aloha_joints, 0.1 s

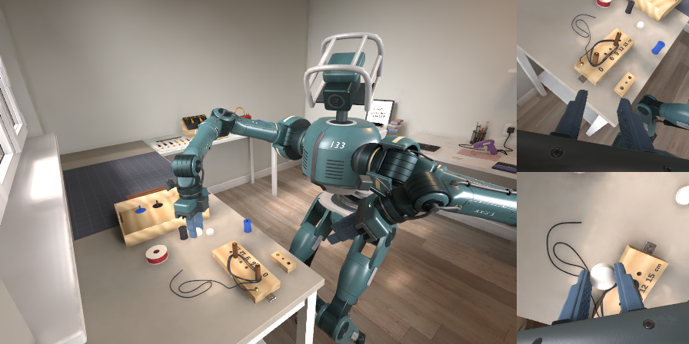R joints 111 15 -118 68 -62 78 -81, 559 -97 142, 0 0 -100, -81 -59 0, 28. L joints 120 97 -104 133 119 -60 -27, 351 242 227, 35 -66 -66, -88 -48 1, 38. Torso joints 289. Base. Camera 789 539 604, -55 -74 -39, -80 60 -3
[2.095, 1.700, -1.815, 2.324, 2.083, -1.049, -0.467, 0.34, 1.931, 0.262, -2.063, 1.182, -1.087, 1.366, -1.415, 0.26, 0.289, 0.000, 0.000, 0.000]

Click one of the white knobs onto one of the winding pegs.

[2.095, 1.700, -1.814, 2.325, 2.083, -1.049, -0.466, 0.34, 1.941, 0.279, -2.041, 1.264, -1.109, 1.358, -1.496, 0.00, 0.289, 0.000, 0.000, 0.000]
